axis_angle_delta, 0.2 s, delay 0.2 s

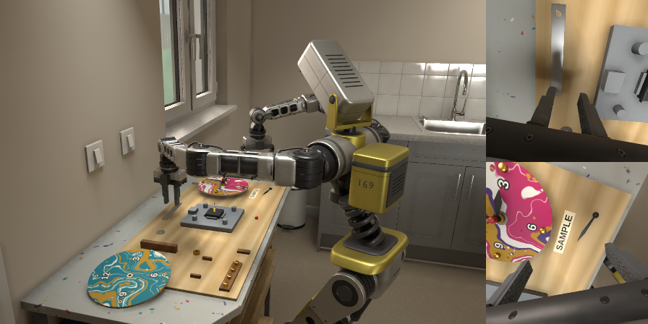R 500 -138 138, -1 0 -100, -56 -83 0, 110. L 588 248 74, 0 -2 -100, -95 -32 0, 34. Base. Camera -477 1103 651, 62 -73 -30, -76 -65 1

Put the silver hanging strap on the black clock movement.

right position: 0.0 0.0 0.0
left position: 1.6 1.2 -1.7; rotation: 0.10 0.04 0.99 9.6
base: 0.0 0.0 0.0
